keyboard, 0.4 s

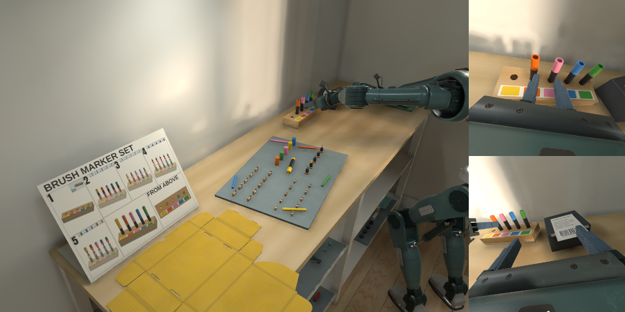R 610 686 1728, -88 18 44, 45 0 89, 110. L 370 697 1610, -61 47 64, 73 0 69, 30. Base. Camera 795, 0 53 85, 100 0 0

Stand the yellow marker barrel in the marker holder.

L> a13 r8 s55 k5 q12 l8
